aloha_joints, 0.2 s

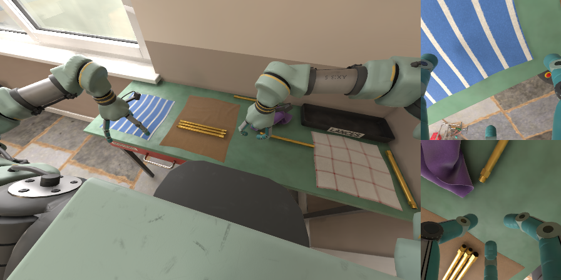R joints 100 21 -103 112 -121 93 64, 458 -45 810, 14 0 -99, -99 1 -14, 40, tips 0 -28 147, 24 14 146, -24 14 146. L joints 37 83 -36 120 -132 115 -94, 347 446 790, 0 0 -100, 0 -100 0, 142, tips 0 82 147, 71 -41 147, -71 -41 147. Torso joints 224. Base. Head 16 56. Camera 93 22 1247, 53 16 -83, 28 -96 0
[0.647, 1.445, -0.632, 2.099, -2.312, 2.004, -1.634, 1.00, 0.000, 0.082, 0.147, 0.071, -0.041, 0.147, -0.071, -0.041, 0.147, 1.746, 0.358, -1.804, 1.950, -2.114, 1.618, 1.119, 0.28, 0.000, -0.028, 0.147, 0.024, 0.014, 0.146, -0.024, 0.014, 0.146, 0.224, 0.000, 0.000, 0.000, 0.285, 0.978]

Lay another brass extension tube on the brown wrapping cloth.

[0.647, 1.446, -0.632, 2.099, -2.312, 2.004, -1.635, 1.00, 0.000, 0.082, 0.147, 0.071, -0.041, 0.147, -0.071, -0.041, 0.147, 1.753, 0.478, -1.833, 1.927, -2.060, 1.601, 0.980, 0.28, 0.000, -0.028, 0.146, 0.024, 0.014, 0.146, -0.024, 0.014, 0.146, 0.223, 0.000, 0.000, 0.000, 0.285, 0.978]
